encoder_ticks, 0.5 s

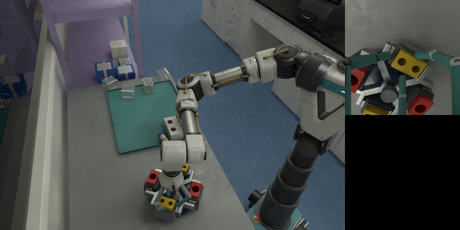R joints 64 42 -70 98 69 -95 112, 602 -226 132, 1 -3 -100, 50 -86 3, 55, tips 0 -33 199, 29 17 199, -29 17 199. Torso joints 446. Base. Camera 955 177 1054, -50 -56 -66, -75 66 1
2774,2524,1251,3166,2836,966,3322,55,0,-33,199,29,17,199,-29,17,199,446,0,0,2048

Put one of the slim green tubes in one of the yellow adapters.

2735,2701,1303,3342,2888,957,3322,31,0,-23,199,21,12,199,-22,13,199,446,0,0,2048
